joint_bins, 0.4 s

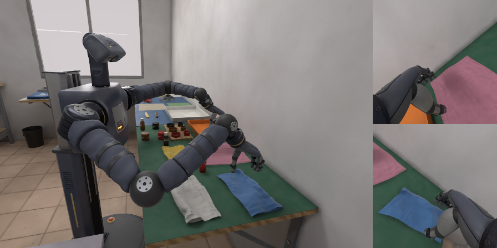R joints 63 31 -44 89 52 -80 19, 649 -153 124, 1 5 -100, 93 36 2, 73, tips 14 3 125, 21 91 125, 4 91 125, -13 91 122, -27 90 109. L joints 97 56 -94 107 59 -71 69, 595 257 137, 5 -3 -100, -98 -20 -4, 75, tips 15 -1 125, 21 -92 125, 4 -92 125, -13 -92 122, -28 -93 108. Torso joints 603. Base. Camera 449 -821 522, -4 94 -33, 100 5 3

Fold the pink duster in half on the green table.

139 101 112 127 107 122 159 198 128 128 128 128 128 128 128 129 129 129 128 128 128 129 128 133 134 119 127 131 135 123 200 128 128 128 128 128 128 128 128 128 128 128 128 128 128 128 128 128 128 128
